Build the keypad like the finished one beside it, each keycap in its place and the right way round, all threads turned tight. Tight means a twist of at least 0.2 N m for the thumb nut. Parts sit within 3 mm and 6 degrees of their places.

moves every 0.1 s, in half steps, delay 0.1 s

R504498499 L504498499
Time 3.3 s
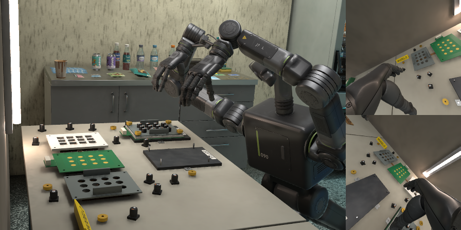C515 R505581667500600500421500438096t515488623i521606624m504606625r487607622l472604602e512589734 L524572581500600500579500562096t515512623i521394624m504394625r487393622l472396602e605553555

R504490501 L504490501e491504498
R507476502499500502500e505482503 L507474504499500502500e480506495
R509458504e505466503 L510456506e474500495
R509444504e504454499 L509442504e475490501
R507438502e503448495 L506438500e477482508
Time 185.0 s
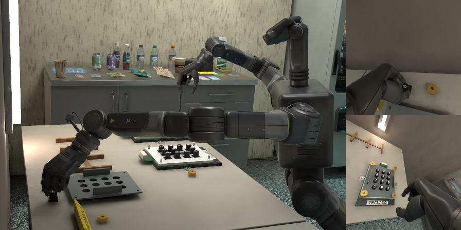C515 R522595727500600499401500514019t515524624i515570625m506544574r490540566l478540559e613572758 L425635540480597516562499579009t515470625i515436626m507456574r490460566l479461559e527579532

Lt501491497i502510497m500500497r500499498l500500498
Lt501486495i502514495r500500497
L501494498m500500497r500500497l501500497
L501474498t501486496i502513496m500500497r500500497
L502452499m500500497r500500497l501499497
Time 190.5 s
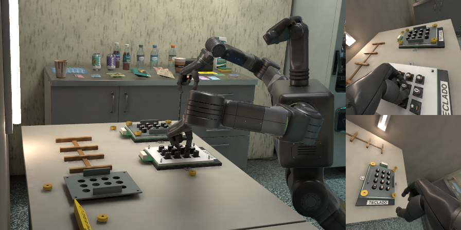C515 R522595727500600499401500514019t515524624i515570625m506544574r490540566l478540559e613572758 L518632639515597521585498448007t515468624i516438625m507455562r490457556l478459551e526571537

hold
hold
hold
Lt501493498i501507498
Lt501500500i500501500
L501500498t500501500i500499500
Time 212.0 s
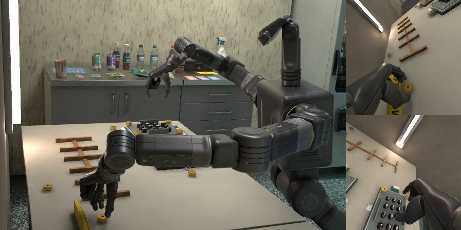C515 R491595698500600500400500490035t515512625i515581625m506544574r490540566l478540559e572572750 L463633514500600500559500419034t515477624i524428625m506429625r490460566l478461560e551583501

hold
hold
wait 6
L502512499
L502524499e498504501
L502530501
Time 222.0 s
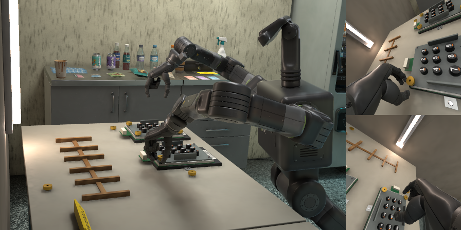C515 R490595698500600500400500490035t515512625i515581625m506544574r490540566l478540559e571572750 L499631611499600500583501445023t514471624i523431626m506435625r490461562l479461557e537559525

L504498538
L462498473r500500502
L446500425
L467498424
L499498459t493495499r500499501
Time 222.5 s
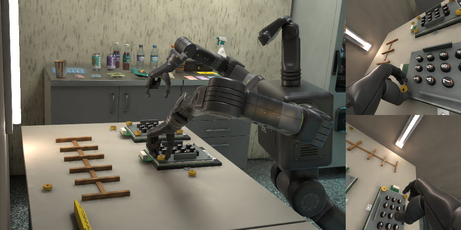C515 R491595699500600500400500490035t515512625i515581625m506544574r490540566l478540559e571572750 L495631610500600500583500444025t519475625i524435625m506435625r490461565l479461559e539560522

L545500527e495486518
L559498573t499499500
L541498574
L504498538
L461496471
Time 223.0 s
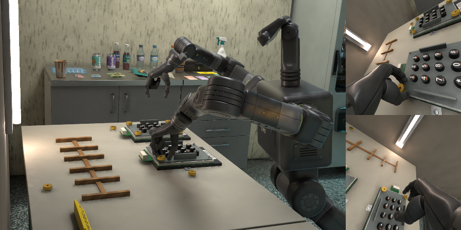C515 R491596699500600500400500490035t515512625i515581625m506544574r490540566l478540559e571572750 L502631619500600500583500444022t514471624i524435625m506434625r490460566l479461559e535558530

L445498426
L467500424
L499498457e519496470
L544500525
L559496573
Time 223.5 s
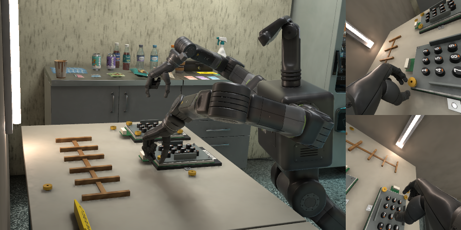C515 R490595698500600500400500490035t515512625i515581625m506544574r490540566l478540559e571572750 L496631607500600501583500444022t515472624i524435625m506435625r490460566l479461559e539559522

L539498574
L504498538
L461498471
L446498425e521508449
L467500426e527502447
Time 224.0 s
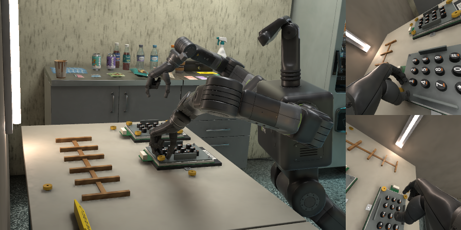C515 R491595699500600500400500490035t515512625i515581625m506544574r490540566l478540559e571572750 L498631615500600500583500444024t519474625i524435625m506435625r490460566l479461559e537560525

L499498459e517496472
L544500525e494492516
L559496571e475490552
L539496574e472494557
L505498540e483500536
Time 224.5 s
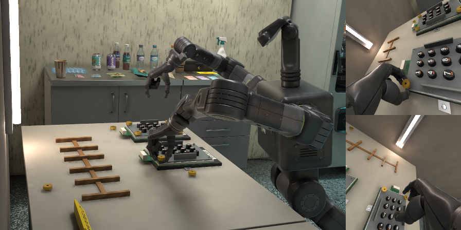C515 R490595699500600500400500490035t515512625i515581625m506544574r490540566l478540559e571572750 L502631616500600500583500444024t515471624i524434625m506431626r490460566l479461559e536558529

L462498473e505508486
L446498425e519512449
L467498424e526508445
L499498457e517502471
L542498526e494490516
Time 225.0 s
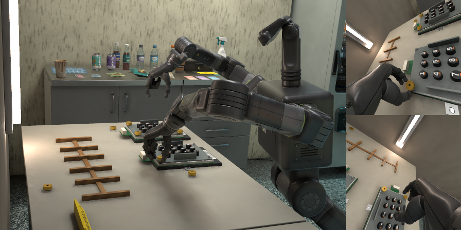C515 R491595698500600500400500490035t515512625i515581625m506544574r490540566l478540559e571572750 L495631608500600500583500444022t515472624i524435625m506435625r490460566l479461559e540560521

L559498573e475488552
L541498574
L504500538
L460496474
L446498425
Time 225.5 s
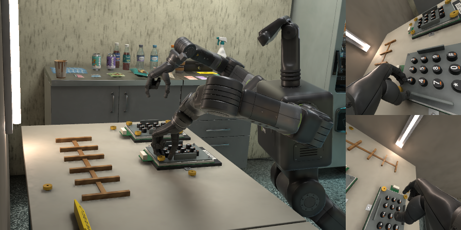C515 R491595699500600500400500490035t515512625i515581625m506544574r490540566l478540559e571572750 L501631619500600500583500444022t515471624i524435625m506434625r490460566l479461559e536559529

L469500424
L499498457
L542500526e495486518
L557498573
L541498574
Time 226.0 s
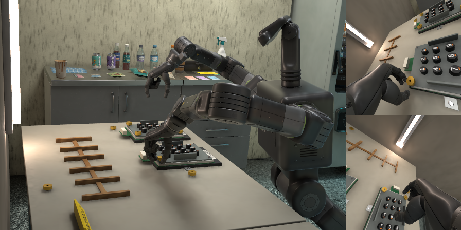C515 R490595698500600500400500490035t515512625i515581625m506544574r490540566l478540559e571572750 L499631611500600501583501445024t515471624i523431626m506435625r490460566l479461559e537559526

L504498538
L461496471
L446500425
L469500424
L499498459e519498470
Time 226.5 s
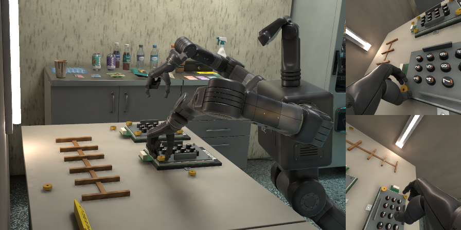C515 R491595699500600500400500490035t515512625i515581625m506544574r490540566l478540559e571572750 L495631610500600500583500444025t518475625i524435625m506435625r490460566l479461559e539561522

L542498526e495486518
L557498573
L541498574
L504500538
L461496471
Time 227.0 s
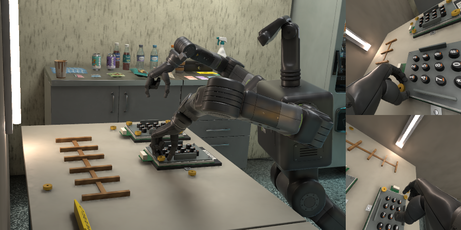C515 R491596699500600500400500490035t515512625i515581625m506544574r490540566l478540559e571572750 L502631619500600500583500444022t515471624i524435625m506434625r490460566l479461559e535559530

L446498425
L469498424e525506448
L499498459e517496472
L542500526e493492519
L557498573e474490555
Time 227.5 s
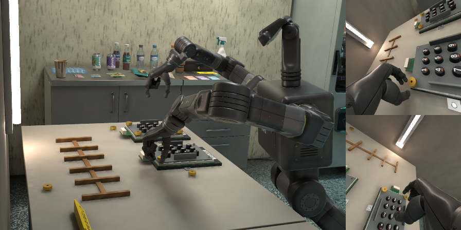C515 R490595698500600500400500490035t515512625i515581625m506544574r490540566l478540559e571572750 L496631608500600501583500444022t515471624i524435625m506435625r490460566l479461559e539560522

L541498574
L504498538
L461496471
L446498425
L469500424
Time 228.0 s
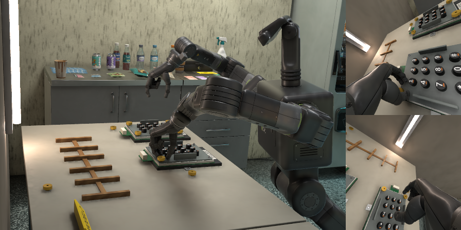C515 R491595699500600500400500490035t515512625i515581625m506544574r490540566l478540559e571572750 L498631615500600500583500444024t520474625i524435625m506435625r490460566l479461559e537560525

L497498457e519494472
L530498519
L537496558
L529498554
Lt501500500
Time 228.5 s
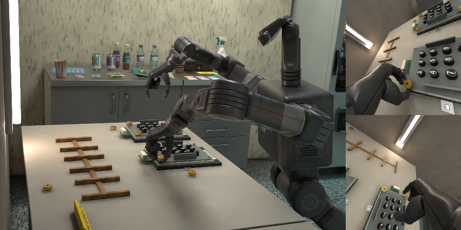C515 R490596699500600500400500490035t515512625i515581625m506544574r490540566l478540559e571572750 L500631614500600500583500444023t514472624i524434625m506434625r490460566l479461559e536559527

hold
hold
hold
L502498499
Lm500501500
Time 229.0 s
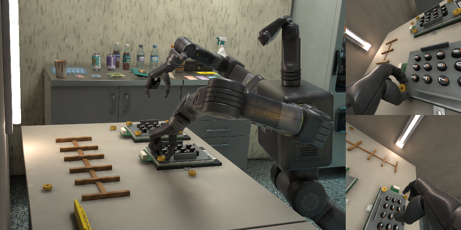C515 R491595698500600500400500490035t515512625i515581625m506544574r490540566l478540559e571572750 L500631615500600500583500444022t515472624i524435625m506434625r490460566l479461559e536559527

L502498501
Lm500501500
hold
hold
L516498504t500502500i500498500m500499500
L526498512
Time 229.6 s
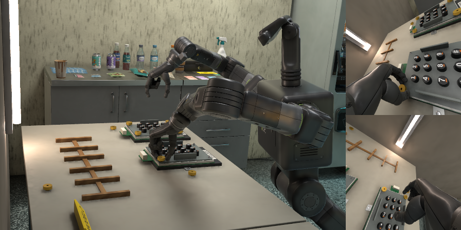C515 R491595699500600500400500490035t515512625i515581625m506544574r490540566l478540559e571572750 L500631616500600500583500444022t515472624i524435625m506435626r490460566l479461559e536559528

L513498517t500501500m500499499
L487498512
L457498470
L445498428e523504448
L469496425e527500447
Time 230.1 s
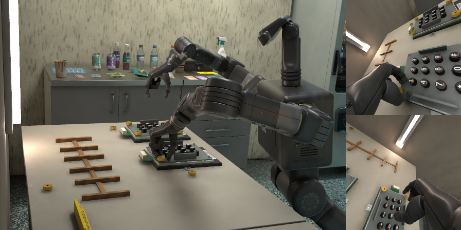C515 R491596699500600500400500490035t515512625i515581625m506544574r490540566l478540559e571572750 L498631616500600500583500444027t519475625i524433625m506433625r490460566l479461559e537560525

L501496456t494495499e520494468
L544498525
L559498571
L539496574
L504498538i500503500m500502500
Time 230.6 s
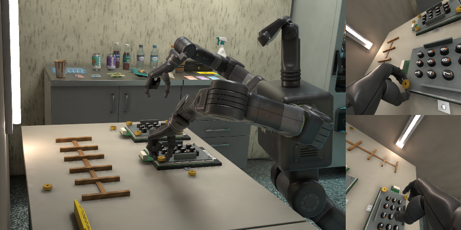C515 R490595699500600500400500490035t515512625i515581625m506544574r490540566l478540559e571572750 L502631616500600500583500444026t514473624i524432625m506431625r490460566l479461559e536559529

L462498473t501500500i500501500
L445498426e522506451
L467498424e528502451
L501498458t494495499
L545500527t498498500
